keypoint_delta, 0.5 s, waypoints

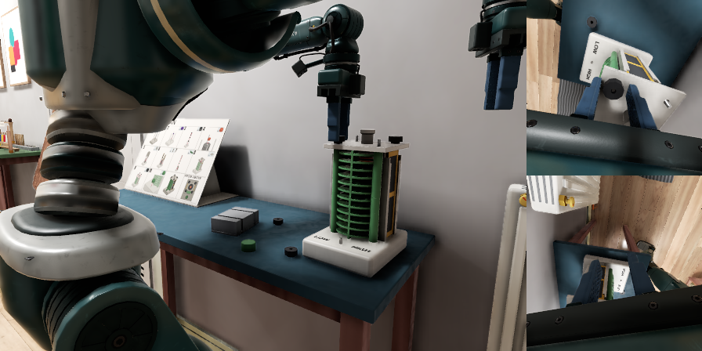R 357 -18 518, 0 100 0, -28 0 -96, 36. L 150 40 673, 0 100 0, 57 0 82, 35. Base. Camera 285, 0 18 98, 100 0 0

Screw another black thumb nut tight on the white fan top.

R500500500 L499500500486500508516500493 B500500500
